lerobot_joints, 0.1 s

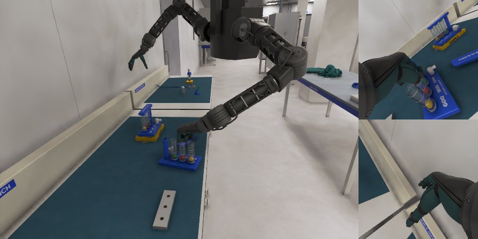R joints -17 132 -11 116 83 -16 50, 506 -427 325, 0 0 -100, 100 0 0, 96, tips 15 -12 123, 21 106 124, 4 106 125, -13 107 122. L joints 5 70 -32 87 133 -30 -81, 494 414 99, 22 -20 -96, -71 64 -30, 0, tips 35 -65 102, 21 -42 64, 6 -40 64, -10 -38 59. Torso joints 573. Base. Camera 771 1177 555, -30 -87 -38, -94 35 -5
{"right_j1.pos": -16.7, "right_j2.pos": 131.8, "right_j3.pos": -11.3, "right_j4.pos": 116.2, "right_j5.pos": 82.9, "right_j6.pos": -16.0, "right_j7.pos": 50.1, "right_grip.pos": 100, "right_thumb_x.pos": 15.0, "right_thumb_y.pos": -12.0, "right_thumb_z.pos": 123.1, "right_index_x.pos": 21.1, "right_index_y.pos": 105.7, "right_index_z.pos": 124.2, "right_middle_x.pos": 4.0, "right_middle_y.pos": 106.3, "right_middle_z.pos": 125.3, "right_ring_x.pos": -12.5, "right_ring_y.pos": 106.7, "right_ring_z.pos": 121.6, "left_j1.pos": 4.6, "left_j2.pos": 69.7, "left_j3.pos": -32.1, "left_j4.pos": 86.9, "left_j5.pos": 132.8, "left_j6.pos": -29.7, "left_j7.pos": -81.5, "left_grip.pos": 0, "left_thumb_x.pos": 34.8, "left_thumb_y.pos": -65.2, "left_thumb_z.pos": 102.3, "left_index_x.pos": 20.5, "left_index_y.pos": -42.1, "left_index_z.pos": 64.0, "left_middle_x.pos": 6.0, "left_middle_y.pos": -40.1, "left_middle_z.pos": 63.5, "left_ring_x.pos": -10.0, "left_ring_y.pos": -37.8, "left_ring_z.pos": 58.6, "t1.pos": 573.0, "forward.pos": 0.0, "left.pos": 0.0, "turn_left.pos": 0.0}

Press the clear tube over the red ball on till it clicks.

{"right_j1.pos": -16.7, "right_j2.pos": 131.9, "right_j3.pos": -11.3, "right_j4.pos": 116.1, "right_j5.pos": 83.1, "right_j6.pos": -16.0, "right_j7.pos": 50.0, "right_grip.pos": 100, "right_thumb_x.pos": 14.9, "right_thumb_y.pos": -12.0, "right_thumb_z.pos": 123.1, "right_index_x.pos": 21.1, "right_index_y.pos": 105.6, "right_index_z.pos": 124.3, "right_middle_x.pos": 3.9, "right_middle_y.pos": 106.3, "right_middle_z.pos": 125.3, "right_ring_x.pos": -12.6, "right_ring_y.pos": 106.7, "right_ring_z.pos": 121.6, "left_j1.pos": 5.8, "left_j2.pos": 70.1, "left_j3.pos": -32.8, "left_j4.pos": 87.3, "left_j5.pos": 131.6, "left_j6.pos": -29.7, "left_j7.pos": -79.5, "left_grip.pos": 0, "left_thumb_x.pos": 34.3, "left_thumb_y.pos": -65.7, "left_thumb_z.pos": 102.1, "left_index_x.pos": 20.6, "left_index_y.pos": -42.1, "left_index_z.pos": 63.9, "left_middle_x.pos": 5.9, "left_middle_y.pos": -39.4, "left_middle_z.pos": 64.4, "left_ring_x.pos": -10.0, "left_ring_y.pos": -37.8, "left_ring_z.pos": 58.5, "t1.pos": 573.0, "forward.pos": 0.0, "left.pos": 0.1, "turn_left.pos": 0.0}
